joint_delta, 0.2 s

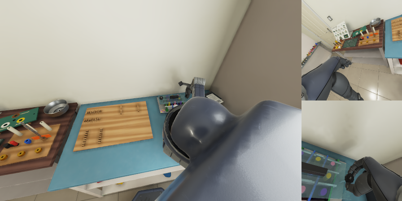R joints 89 49 -27 53 23 -61 -5, 261 -790 91, -1 0 -100, 45 -89 0, 23, tips 15 28 124, 24 66 125, 6 64 125, -10 40 65, -21 39 59. L joints 93 77 -44 115 85 -101 14, 355 393 374, 0 0 -100, -100 0 0, 96, tips 15 12 123, 21 -106 124, 4 -106 125, -13 -107 122, -28 -104 102. Torso joints 577. Base. Head -52 44. Camera 82 -66 692, 44 -57 -70, -79 -62 0

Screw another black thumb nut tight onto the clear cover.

R499500500499500501500484t503527490i498485495m499488495r499500498l501500497 B500500500
